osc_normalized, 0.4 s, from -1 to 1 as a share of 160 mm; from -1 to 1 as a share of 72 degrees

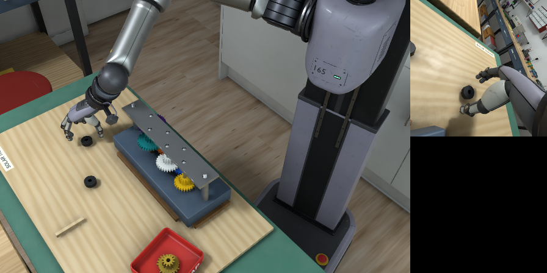R 507 -466 907, 0 0 -100, 64 -77 0, 64, tips 12 1 105, 20 78 105, 6 78 105, -8 34 55. Base. Camera 928 239 1730, -54 -40 -74, -60 80 1

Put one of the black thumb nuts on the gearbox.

[-0.001, -0.002, -0.130, 0.000, 0.000, 0.000, -0.32, 0.002, 0.039, 0.000, 0.000, -0.040, 0.000, 0.000, -0.035, 0.001, 0.000, 0.000, 0.000, 0.000, 0.000, 0.000]
